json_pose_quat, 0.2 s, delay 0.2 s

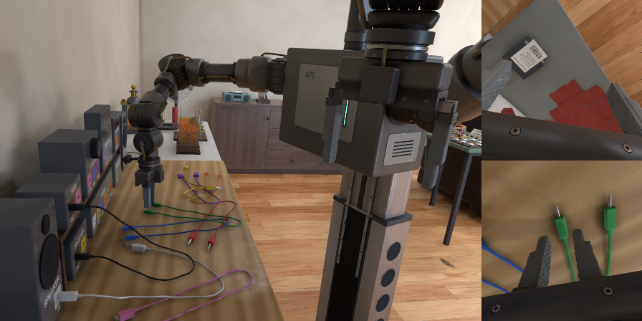R 461 -398 43, 0 0 -100, -64 -77 1, 26. L 414 397 414, 0 0 -100, -34 94 0, 110. Base. Camera 768 669 534, -49 -82 -29, -86 50 6
{"right": {"position": [0.461, -0.398, 0.043], "rotation": [0.002, 0.941, -0.338, -0.001], "gripper": 0.026}, "left": {"position": [0.414, 0.397, 0.414], "rotation": [0.002, 0.175, -0.985, 0.000], "gripper": 0.110}, "base": [0.000, 0.000, 0.000]}

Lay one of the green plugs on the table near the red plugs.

{"right": {"position": [0.462, -0.400, 0.014], "rotation": [-0.002, 0.943, -0.333, 0.001]}}
